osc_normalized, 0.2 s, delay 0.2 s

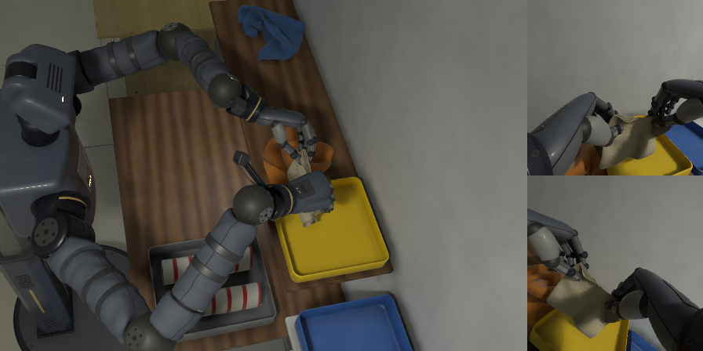R 595 -285 1418, 38 20 -90, 89 18 42, 0, tips 20 40 125, 19 55 127, 3 49 125, -13 47 122, -28 49 109. L 594 -191 1416, 27 -69 -67, -94 -5 -33, 0, tips 19 -44 122, 21 -59 126, 4 -57 125, -13 -53 122, -27 -54 109. Base. Camera 227 -818 2424, 23 50 -84, 96 -23 12

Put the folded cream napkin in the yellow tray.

[0.140, -0.101, -0.015, 0.004, -0.065, 0.001, 1.00, 0.000, 0.000, 0.000, 0.000, 0.000, 0.000, 0.000, 0.000, 0.000, 0.000, 0.000, 0.000, 0.000, 0.000, 0.000, 0.139, -0.108, -0.014, 0.042, -0.052, -0.003, 1.00, 0.000, 0.000, 0.000, 0.000, 0.000, 0.000, 0.000, 0.000, 0.000, 0.000, 0.000, 0.000, 0.000, 0.000, 0.000, 0.000, 0.000, 0.000]
